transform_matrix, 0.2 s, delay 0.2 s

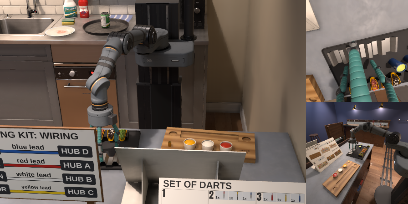R 724 -157 930, 9 1 -100, 53 -85 4, 96. Base. Camera 2099 204 1917, -87 -10 -48, -10 100 -3
matrix: 0.847 0.525 0.086 0.724 0.526 -0.850 0.010 -0.157 0.078 0.037 -0.996 0.930; gripper: 0.096
base: 0.000 0.000 0.000

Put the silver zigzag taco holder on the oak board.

matrix: 0.846 0.525 0.088 0.723 0.526 -0.850 0.009 -0.158 0.079 0.039 -0.996 0.908
